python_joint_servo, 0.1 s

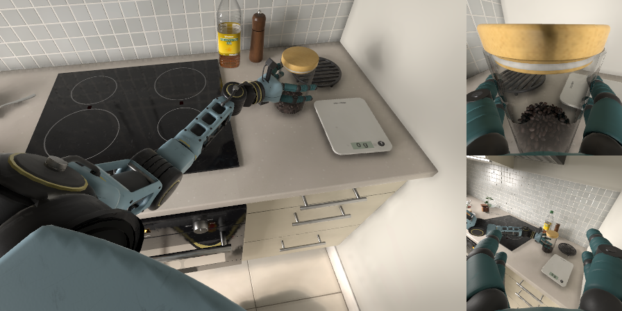R joints 30 38 9 111 -68 77 -139, 473 -182 1304, 29 95 -7, 94 -27 23, 112, tips 19 -66 131, 19 66 131, -19 66 131, -19 -66 131. L joints 29 18 -6 61 -86 27 -167, 728 264 999, 92 -38 -12, -39 -92 0, 112, tips 19 66 131, 19 -66 131, -19 -66 131, -19 66 131. Torso joints 780. Camera 114 43 1471, 48 35 -80, 59 -81 0
right.servo_j([0.518, 0.661, 0.154, 1.939, -1.184, 1.342, -2.422])
right.gripper.move(0.112)
right.move_thumb(0.019, -0.066, 0.131)
right.move_index(0.019, 0.066, 0.131)
right.move_middle(-0.019, 0.066, 0.131)
right.move_ring(-0.019, -0.066, 0.131)
left.servo_j([0.506, 0.323, -0.105, 1.070, -1.502, 0.476, -2.911])
left.gripper.move(0.112)
left.move_thumb(0.019, 0.066, 0.131)
left.move_index(0.019, -0.066, 0.131)
left.move_middle(-0.019, -0.066, 0.131)
left.move_ring(-0.019, 0.066, 0.131)
torso.move(0.780)

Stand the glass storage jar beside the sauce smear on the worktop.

left.servo_j([0.507, 0.320, -0.100, 1.067, -1.495, 0.480, -2.922])
left.gripper.move(0.095)
left.move_thumb(0.019, 0.054, 0.131)
left.move_index(0.019, -0.054, 0.131)
left.move_middle(-0.019, -0.054, 0.131)
left.move_ring(-0.019, 0.053, 0.131)
